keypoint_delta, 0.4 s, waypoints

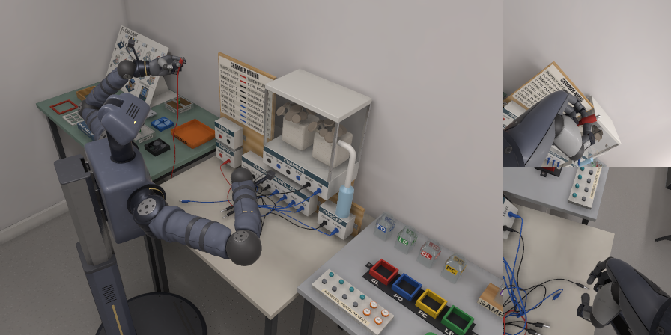R 3 1103 1152, -13 78 61, 38 61 -69, 9, tips 18 30 106, 18 64 108, 7 43 74, -10 40 66, -22 39 60. L -255 710 1572, 89 -6 -46, -46 -6 -89, 0, tips 18 -36 105, 19 -57 107, 6 -45 63, -10 -43 56, -22 -42 51. Base. Camera 2133, 1 61 79, 100 -1 0

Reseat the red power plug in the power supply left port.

R500500500499497503502503496t500501500i500500500m500500500r500500500l501501500 L500500500t504476485i506524481m500500500r500500500l501500500 B500500500
